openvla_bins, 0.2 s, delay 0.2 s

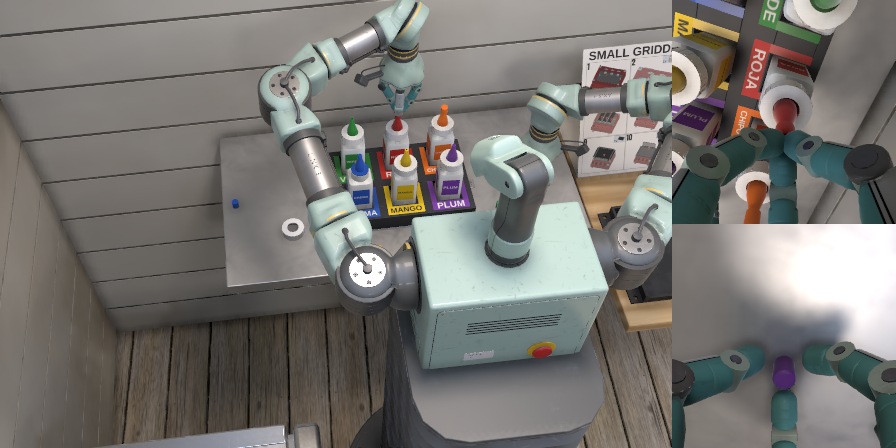R 440 -104 1881, 2 58 81, -66 62 -43, 28, tips 0 -22 146, 19 11 146, -19 11 146. L 133 -246 1744, 2 58 81, -82 -46 35, 0, tips 0 8 147, 7 -3 148, -6 -4 148. Base. Camera 1497, -2 -58 -81

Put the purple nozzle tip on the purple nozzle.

128 128 128 128 128 128 52 128 128 128 128 128 128 128 128 128 128 129 130 128 128 129 0 128 126 127 126 129 127 130 129 127 128 128 128
